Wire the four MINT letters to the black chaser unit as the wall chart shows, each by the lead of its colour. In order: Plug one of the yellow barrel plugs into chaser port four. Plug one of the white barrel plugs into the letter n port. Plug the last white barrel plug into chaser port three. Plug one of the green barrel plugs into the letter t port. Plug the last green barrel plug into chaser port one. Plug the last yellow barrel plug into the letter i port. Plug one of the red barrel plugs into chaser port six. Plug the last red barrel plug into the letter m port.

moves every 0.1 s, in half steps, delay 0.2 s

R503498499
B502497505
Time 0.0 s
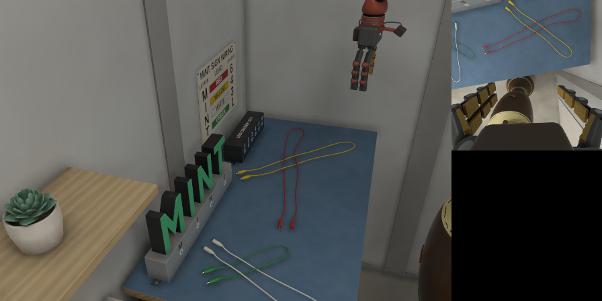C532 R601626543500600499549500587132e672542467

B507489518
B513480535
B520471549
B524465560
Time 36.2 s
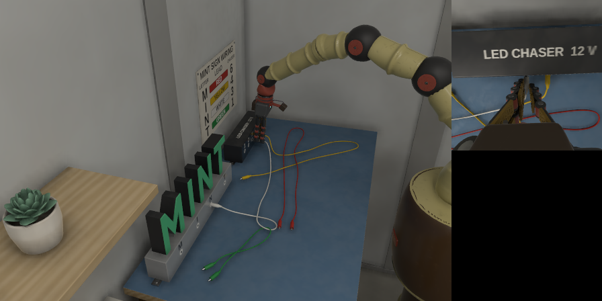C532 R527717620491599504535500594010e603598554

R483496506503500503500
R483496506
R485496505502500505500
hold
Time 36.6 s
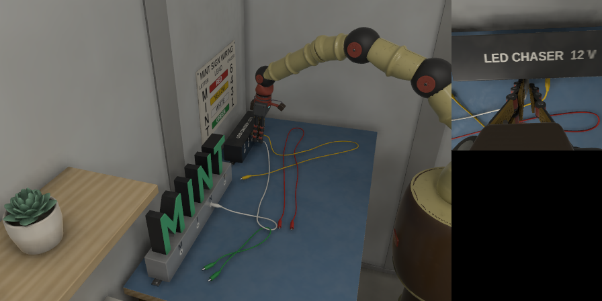C532 R526717621491599504535500594010e601600555

hold
R493496502503500503500
R497496501502500501500
R501496498
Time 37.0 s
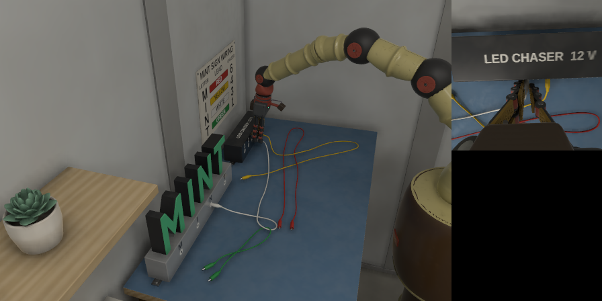C532 R526717621490599504535500594010e601600555

R505496498500500500500
hold
hold
hold
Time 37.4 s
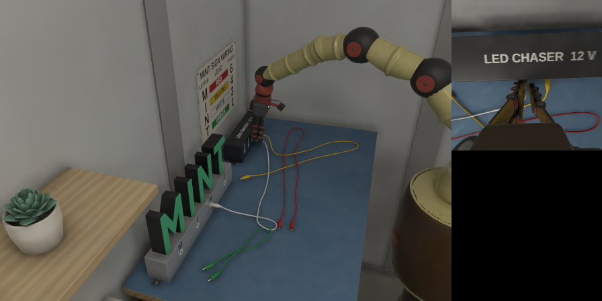C532 R526717621491599504535500594010e601599554

R503496497500500500515
hold
hold
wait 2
R503496497
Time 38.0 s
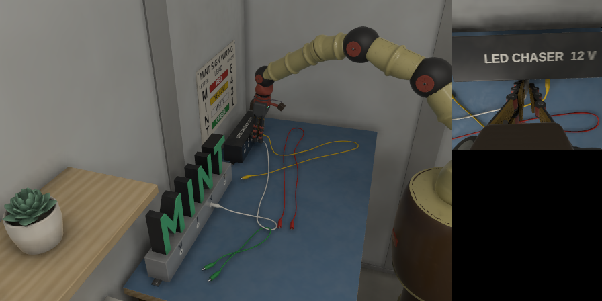C532 R526717621491599504535500594010e602599554

hold
hold
hold
hold
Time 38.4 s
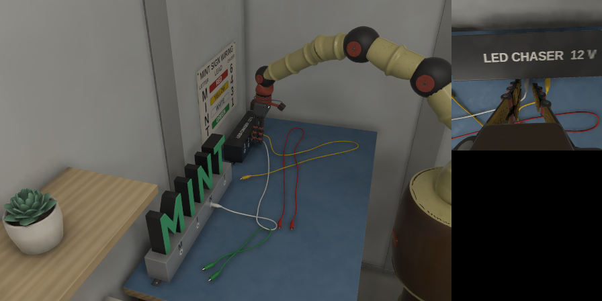C532 R526717621491600504535500594025e602599554

R508478490
R513460477
R513448449500496500500
R511452423500490500511
R505462403500484500500
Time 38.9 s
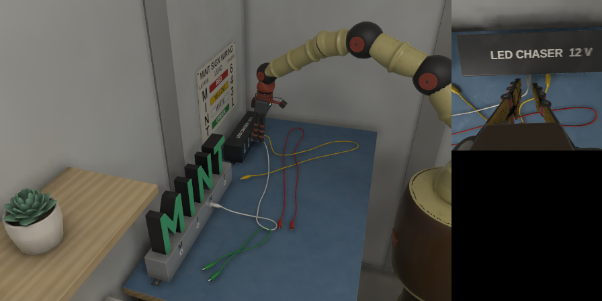C532 R527712618490599504535500594025e603595552

R499474390500480500500
R492484388498478499500
R485488389499476497500
R479490389498476499500
